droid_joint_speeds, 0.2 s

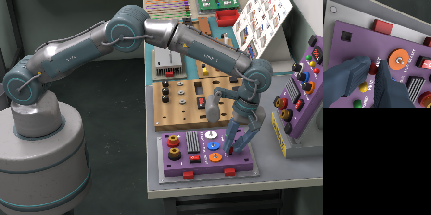R joints 36 55 59 -6 84 -107, 537 -395 860, -31 9 -95, -90 28 33, 12. Torso joints 87. Base. Camera 2 -1546 1827, 24 81 -54, 94 -33 -7

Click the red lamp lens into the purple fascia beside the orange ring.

[-0.01, 0.01, 0.04, 0.00, -0.05, 0.01, 0.93, 0.000, 0.000, 0.000, 0.00]
